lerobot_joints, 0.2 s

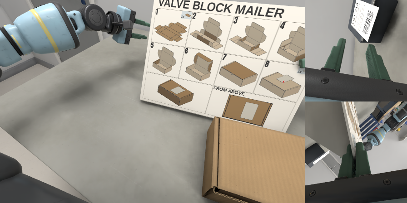R joints 116 36 -62 49 -41 99 -45, 619 -214 176, -21 90 -37, -87 0 50, 3. L joints 123 46 -90 73 107 -25 -108, 775 251 132, 76 -52 -38, -32 22 -92, 36. Torso joints 328. Base. Head 19 47. Camera 215 26 368, 64 22 -73, 32 -95 0
{"right_j1.pos": 116.3, "right_j2.pos": 35.6, "right_j3.pos": -61.7, "right_j4.pos": 49.1, "right_j5.pos": -40.7, "right_j6.pos": 99.0, "right_j7.pos": -45.1, "right_grip.pos": 3, "left_j1.pos": 123.4, "left_j2.pos": 46.2, "left_j3.pos": -89.6, "left_j4.pos": 73.1, "left_j5.pos": 107.2, "left_j6.pos": -25.0, "left_j7.pos": -108.1, "left_grip.pos": 33, "t1.pos": 328.0, "forward.pos": 0.0, "left.pos": 0.0, "turn_left.pos": 0.0, "pan.pos": 19.0, "tilt.pos": 47.0}

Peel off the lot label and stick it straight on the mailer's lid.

{"right_j1.pos": 115.8, "right_j2.pos": 35.5, "right_j3.pos": -61.4, "right_j4.pos": 48.7, "right_j5.pos": -40.1, "right_j6.pos": 98.9, "right_j7.pos": -45.6, "right_grip.pos": 0, "left_j1.pos": 122.9, "left_j2.pos": 44.3, "left_j3.pos": -92.6, "left_j4.pos": 72.5, "left_j5.pos": 106.6, "left_j6.pos": -21.5, "left_j7.pos": -106.7, "left_grip.pos": 33, "t1.pos": 329.4, "forward.pos": 0.1, "left.pos": 0.0, "turn_left.pos": 0.0, "pan.pos": 18.9, "tilt.pos": 47.0}
